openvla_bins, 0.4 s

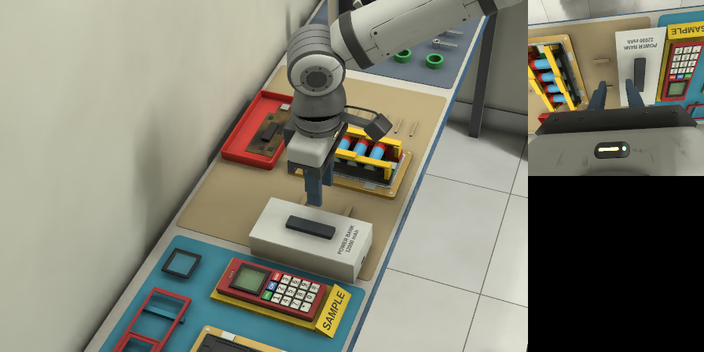R 80 16 1140, 7 71 70, -40 66 -63, 33. Camera 896, -7 -71 -70

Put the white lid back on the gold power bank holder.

118 156 116 128 128 128 76
